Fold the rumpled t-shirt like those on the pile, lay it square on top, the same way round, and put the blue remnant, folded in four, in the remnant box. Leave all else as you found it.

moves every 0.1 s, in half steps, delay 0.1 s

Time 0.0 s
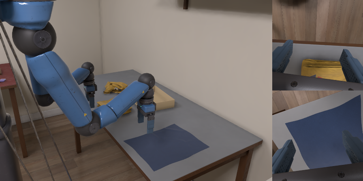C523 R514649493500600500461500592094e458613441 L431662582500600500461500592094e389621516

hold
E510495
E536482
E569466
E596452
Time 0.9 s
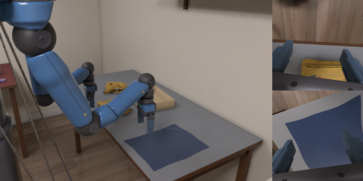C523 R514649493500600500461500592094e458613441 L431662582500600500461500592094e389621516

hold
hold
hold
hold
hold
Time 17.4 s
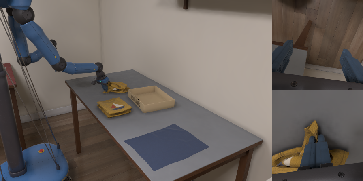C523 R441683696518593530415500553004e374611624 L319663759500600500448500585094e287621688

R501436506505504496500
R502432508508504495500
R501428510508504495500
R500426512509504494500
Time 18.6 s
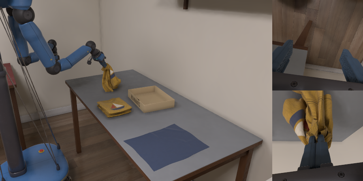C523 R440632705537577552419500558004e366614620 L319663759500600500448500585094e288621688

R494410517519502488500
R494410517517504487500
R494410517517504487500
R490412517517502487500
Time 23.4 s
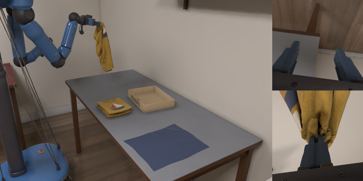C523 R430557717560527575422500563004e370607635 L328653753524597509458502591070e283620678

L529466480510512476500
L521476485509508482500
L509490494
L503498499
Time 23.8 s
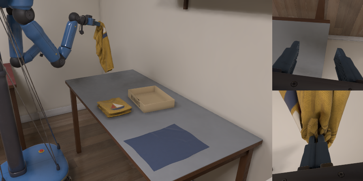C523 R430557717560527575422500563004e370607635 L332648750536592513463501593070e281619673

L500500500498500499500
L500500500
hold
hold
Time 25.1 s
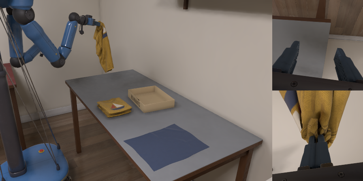C523 R430557717560527575422500563004e370607635 L333648750538592512464502593070e281619674

L554468500506516483500
L557466500505518480500
L559462499505518477500
L562460498505518477500
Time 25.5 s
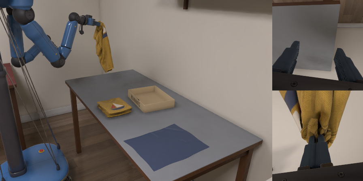C523 R430557717560527575422500563004e370607635 L345640750552585511476503597070e283620678

L566460496507520476500
L568458493507520476500
L569456486504520474500
L571456480503518472500
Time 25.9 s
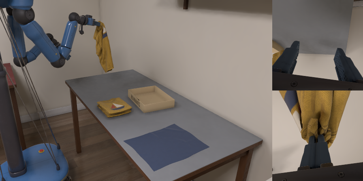C523 R430557717560527575422500563004e370607635 L360631749567574505491501600070e285621683

L571454473501516472500
L570454466499516471500
L568456462497516470500
L566458461498514473500
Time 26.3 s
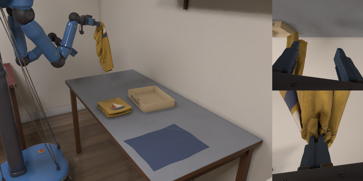C523 R430557717560527575422500563004e370607635 L376621743582557496504501600070e286621686

L563458463499514476500
L559462466499514476500
L554464470498512477500
L546468472498510480500
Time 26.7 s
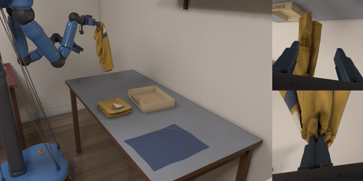C523 R430557717560527575422500563004e370607635 L390612735590541486515500599070e289621689

L528480482498506487500
hold
hold
hold
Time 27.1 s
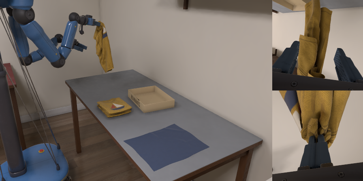C523 R430557717560527575422500563004e370607635 L395609732592534482519500598070e289621690

hold
L506496506499508497480
L516490512498516492500
L518488516495518490500
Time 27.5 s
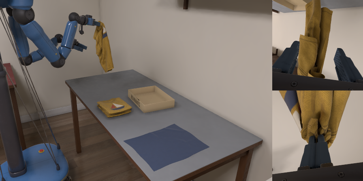C523 R430557717560527575422500563004e370607635 L396608732592532478523500597070e292620693

L520488517495520490500
L520486517496522488500
L520484517496524488500
L522482514496524488500
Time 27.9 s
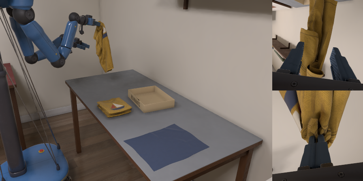C523 R430557717560527575422500563004e370607635 L401606736590523462539501592050e300618703

L525480509495524485500
L529480499492524486500
L531480491493522489500
L533478485493522489500
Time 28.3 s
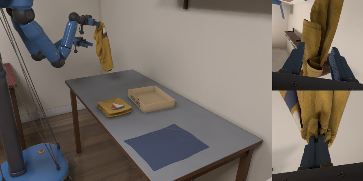C523 R430557717560527575422500563004e370607635 L407601737583511445555500583050e309615712

L531480479492520490500
L531480477494518491500
L528482482495516492500
L516490489496510495500
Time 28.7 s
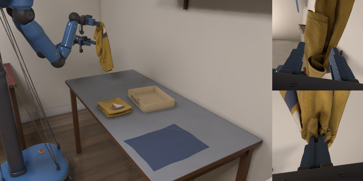C523 R430557717560527575422500563004e370607635 L414597733574502433567500574050e317611717

hold
hold
hold
hold
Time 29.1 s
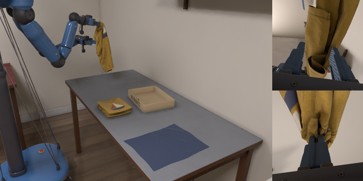C523 R430557717560527575422500563004e370607635 L415596732572500431569500572050e317610717

hold
hold
hold
L500498500
hold
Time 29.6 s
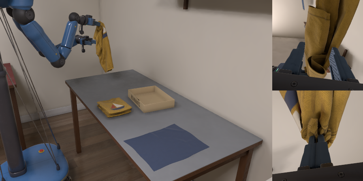C523 R430557717560527575422500563004e370607635 L416596732572500431569500572050e317610717

hold
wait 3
L508500491500502500506
L518500483500504500500
L524498480500506500500
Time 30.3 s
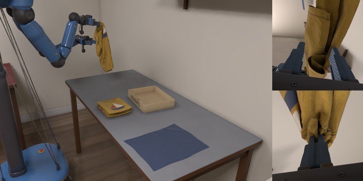C523 R430557717560527575422500563004e370607635 L417596731571500430570500571050e319610717

L525498478500506500500
L526498476500506500500
L526500476500506500500
L524498480500506500500
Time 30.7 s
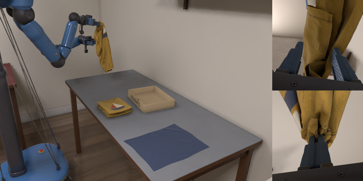C523 R430557717560527575422500563004e370607635 L423596726568500426574500568056e323608718

L519500481500504500500
L509500489
L502498497
hold
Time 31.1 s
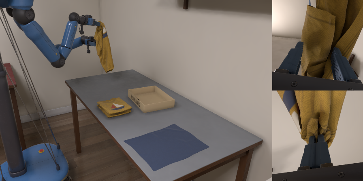C523 R430557717560527575422500563004e370607635 L426596723566500425575500566056e325607718

hold
hold
hold
hold
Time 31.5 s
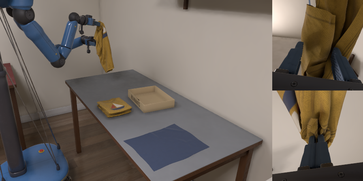C523 R430557717560527575422500563004e370607635 L426596723566500425575500566056e325607718

hold
hold
hold
hold
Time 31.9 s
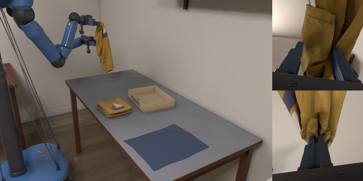C523 R430557717560527575422500563004e370607635 L426596723566500425575500566056e325607718

L500500500500500500460
L500500500500500500460
L500498500502500501460
hold
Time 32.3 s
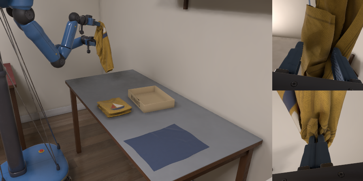C523 R430557717560527575422500563004e370607635 L426596723566500425575500566055e325607718

hold
L498500499498502499490
L498500499498502499490
L500500500500500500492
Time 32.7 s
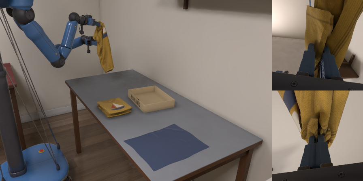C523 R430557717560527575422500563004e370607635 L426596723565500424576500565016e326606718

L500500500500498500492
L500498500500500500490
L499498497500500500490
L498500499500500500494
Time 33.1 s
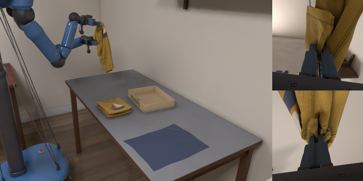C523 R430557717560527575422500563004e370607635 L426596723566500425575500566015e326606718

L500500500500500500492
L500498500500500500493
L500500500500500500495
hold
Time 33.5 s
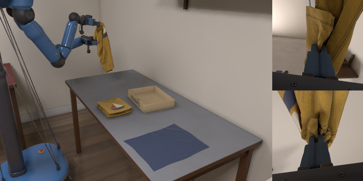C523 R430557717560527575422500563004e370607635 L426596723566500425575500566005e326606718

hold
L498498499
hold
hold
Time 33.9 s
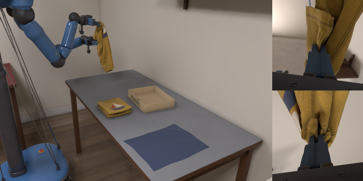C523 R430557717560527575422500563004e370607635 L426596723566500425575500566003e325607718

hold
hold
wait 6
R503502499 L493492503509496501500
R506506499 L486484508519492500500
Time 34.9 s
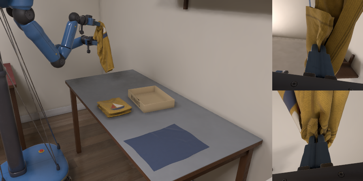C523 R430557717560527575422500563004e370607635 L426595723567502426574499567003e325607718

R507506500 L483480508522490499500
R507506500499500502500 L481480507522490499500
R508508498 L480478509522488499500
R508510498 L479478511522488499500
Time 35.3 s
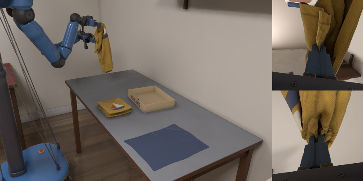C523 R432559717560528575422500562004e370608635 L422591725573514433569486572003e321609716

R508510498500498500500 L479478511524488499500
R510510499 L479476511526488500500
R510510499499500502500 L478474512528488501500
R510510499499500502500 L477474514529486499500
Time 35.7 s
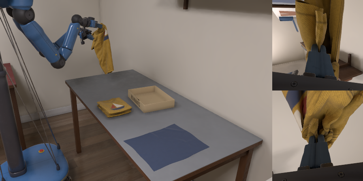C523 R434562717559528575421500562004e371608633 L417586728579527444562472574003e319610715

R510508499 L477472514529486499500
R510510499497498501500 L480472513528486501500
R510510499 L487472513528486501500
R510510499 L495474511529486502500
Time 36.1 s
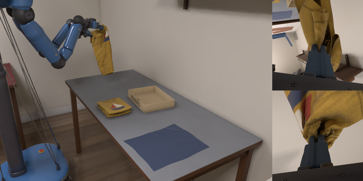C523 R437564717558530576421500561004e372608632 L413580732584537461553456572003e318611715

R510512499 L505476510532486506500
R510512499499498502500 L511478509531488507500
R508512498 L514478511531488507500
R507512497499496502500 L514478511531486507500
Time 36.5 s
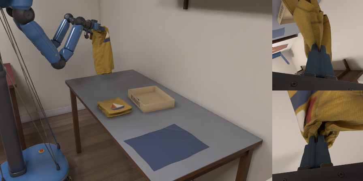C523 R439567717557531576420500560004e372609631 L415575734585549480549441564003e324608716

R503514499497496501500 L515476509529486506500
R503514499497496501500 L515476509528488508500
R501514498498496503500 L514476511528488508500
R501514498498496503500 L514476511529488506500
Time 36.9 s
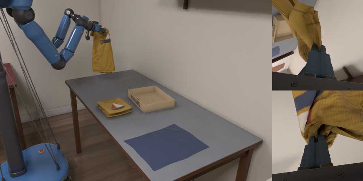C523 R440570717554533577418500557004e373609630 L418570737583556500547431555003e332604715

R503514499497496501500 L514476508529488506500
R503514499497496501500 L514476508526488507500
R501512498499496502500 L513478510525488506500
R501510498499496502500 L511480509525488506500
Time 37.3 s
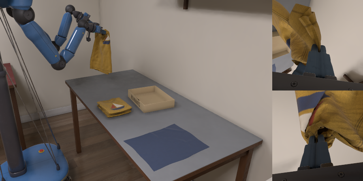C523 R440573717551535578416500555004e373610628 L421565739579558519546423544003e340600712

R501510498497496501500 L509480508525490506500
R501510498497496501500 L509480508523490505500
R500510500499496502500 L510480506520492505500
R500510500499496502500 L510482506518492504500
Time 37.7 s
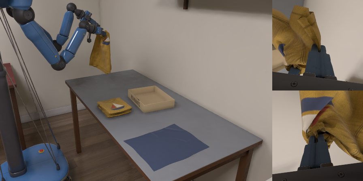C523 R440576716549536579415500552004e373610628 L424560741575557535547418534003e345597708

L505488503511494502500
hold
R500498500
L499500502
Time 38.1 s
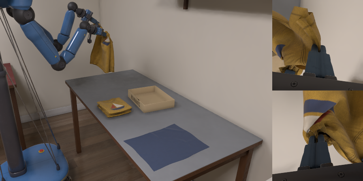C523 R441576716548537580414499551004e373610627 L424559741573556539547417531003e346597706

hold
hold
hold
R497498501
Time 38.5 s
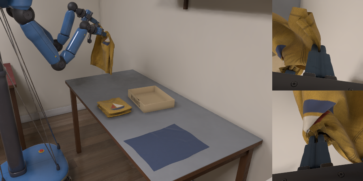C523 R441576716548537580414499551004e373610627 L424559741573556539547417531003e346597707

hold
hold
hold
hold
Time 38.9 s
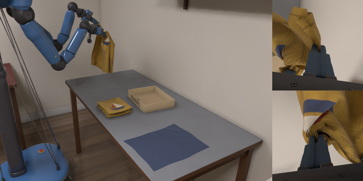C523 R440576717548537580414499551004e373610627 L424559741573556539547417531003e346597707

hold
hold
hold
hold
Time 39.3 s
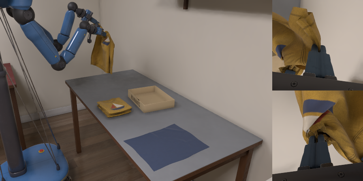C523 R440576717548537580414499551004e373610627 L424559741573556539547417531003e346597707

hold
hold
hold
hold
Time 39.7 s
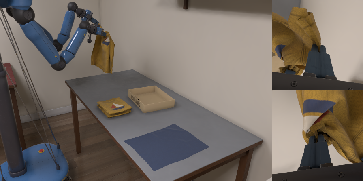C523 R440576717548537580414499551004e373610627 L424559741573556539547417531003e346597707

hold
hold
hold
hold
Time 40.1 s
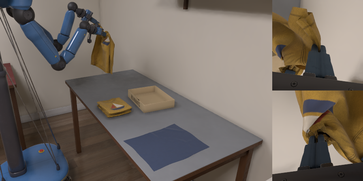C523 R440576717548537580414499551004e373610627 L424559741573556539547417531003e346597707

hold
hold
hold
hold
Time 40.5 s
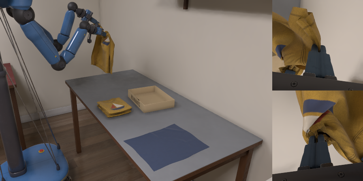C523 R440576717548537580414499551004e373610627 L424559741573556539547417531003e346597707

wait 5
R498500499500500500540
R498500499500500500540
R500500500500500500540
R500500500500500500540
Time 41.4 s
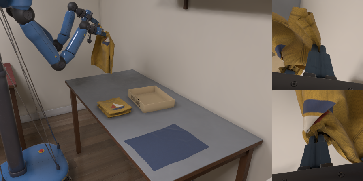C523 R440576717548537580414499552010e373610627 L424559741573556539547417531003e346597707

R500498500500500500540
R500498500500500500536
hold
hold
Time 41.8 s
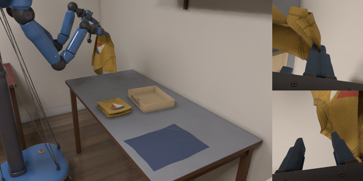C523 R440576717548537580414499552060e373610628 L424559741573556539547417531003e346597707

hold
hold
hold
hold
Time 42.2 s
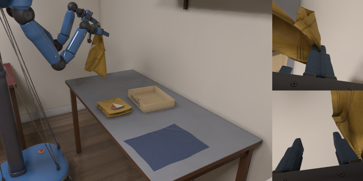C523 R440576717548537580414499552060e373610628 L424559741573556539547417531003e346597707

R497504489500498500500
R497512470501494498500
R498518454502490497500
R499522448504488498500
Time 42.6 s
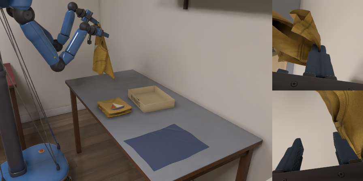C523 R440579711545536582412500548060e372612622 L424559742573556539547417531003e346597707

R500524451503488499500
R500528455504486498500
R501536461507482497500
R505542465508478498500
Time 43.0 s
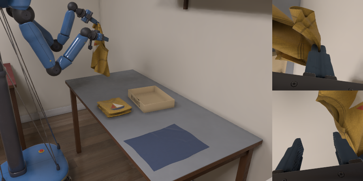C523 R440586701535532588407500537060e368616613 L424559741573556539547417531003e346597707

R507544469511478497500
R508548472511476497500
R509548475511476497500
R508550479511476497500
